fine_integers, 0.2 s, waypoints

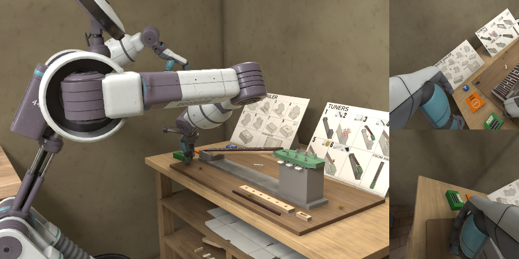R 532 342 13, 0 0 -100, 42 91 0, 0, tips 24 43 133, 27 73 134, 9 54 87. L 561 516 353, 0 0 -100, -100 0 0, 42, tips 21 -16 153, 21 -101 155, 9 -55 92. Base. Camera -19 -1274 566, 33 92 -23, 94 -35 -4
53176,34243,1347,6772,30657,-47,0,2408,4343,13307,2690,7309,13450,882,5398,8660,56100,51615,35265,-22193,22185,-25,4165,2105,-1565,15314,2147,-10074,15488,877,-5465,9242,0,0,0

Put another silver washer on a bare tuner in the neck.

53131,34069,1476,6759,30651,-110,7,2411,4651,13140,2723,6918,13354,881,5381,8395,56113,51584,35266,-22194,22186,-21,4149,2103,-1578,15315,2108,-10007,15489,880,-5418,9213,3,7,-2
